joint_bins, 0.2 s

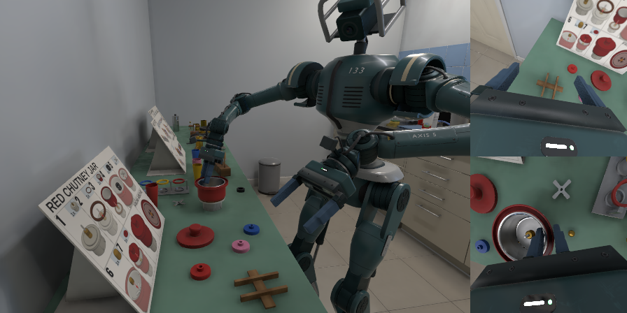R joints 53 62 -73 107 57 -61 -133, 487 -280 94, 37 10 -92, 5 -99 -9, 20. L joints 64 65 -83 118 22 -48 -111, 543 248 202, 81 -13 -58, -15 -99 0, 110. Torso joints 444. Base. Camera 913 621 463, -51 -82 -27, -85 53 0

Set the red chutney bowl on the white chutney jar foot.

128 128 128 128 128 128 128 83 128 128 128 128 128 128 128 255 128 128 128 128
